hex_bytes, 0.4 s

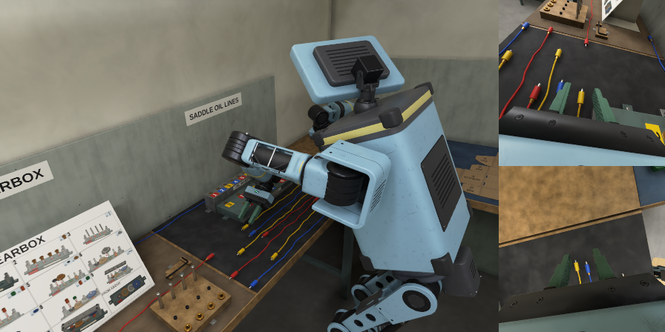R 315 633 1419, 24 93 28, 76 0 -64, 40. L -68 716 1014, -52 57 -63, -77 1 64, 41. Base. Camera 760, -3 44 90, 100 8 0

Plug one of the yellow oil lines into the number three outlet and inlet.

5EB6BE8BD7EDB747FCA228008008008008008009FA800800800
